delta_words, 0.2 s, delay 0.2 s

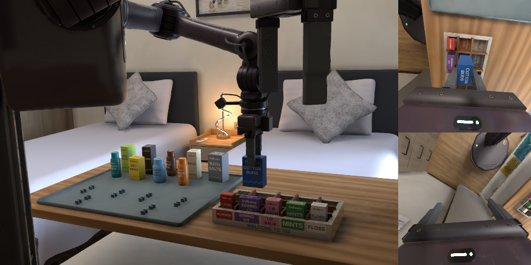R 92 45 471, 0 100 0, -20 0 98, 110. L 130 290 1118, -1 100 0, 44 0 90, 33. Base. Camera 448, -1 19 98, 100 4 0

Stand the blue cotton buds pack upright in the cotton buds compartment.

R left 1 away 1 tipaway 0 L right 3 down 4 near 7 tipaway 0 close 3 B500500500
